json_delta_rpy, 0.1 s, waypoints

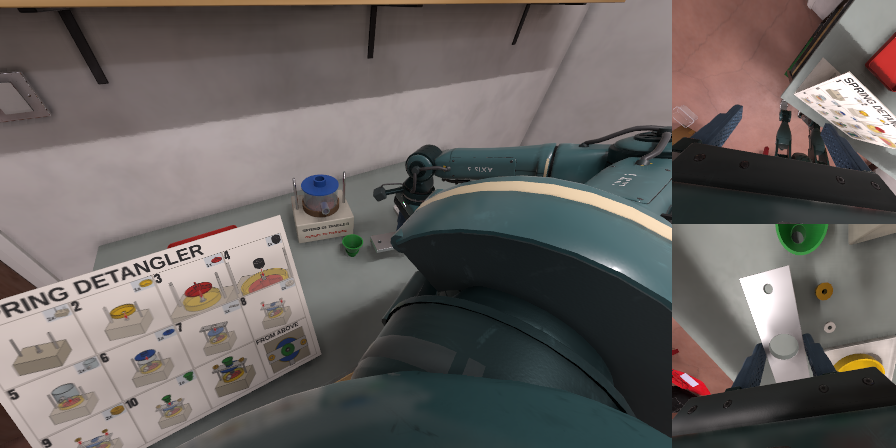R 238 -549 90, 0 0 -100, 79 -61 0, 51. L 463 230 390, 0 0 -100, 0 -100 0, 110. Base. Head -51 41. Camera 82 -65 550, 47 -58 -66, -78 -63 0

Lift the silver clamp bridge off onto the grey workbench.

{"right": {"position": {"x": -4.5, "y": -1.0, "z": -60.4}, "rotation": {"roll": 0.5, "pitch": -0.2, "yaw": 0.6}, "grip": 0.42}, "left": {"position": {"x": 0.2, "y": -0.1, "z": 0.1}}, "base": {"forward": 0.5, "left": 0.5, "turn_left": 0.0}, "head": {"pan": 0.2, "tilt": -0.1}}
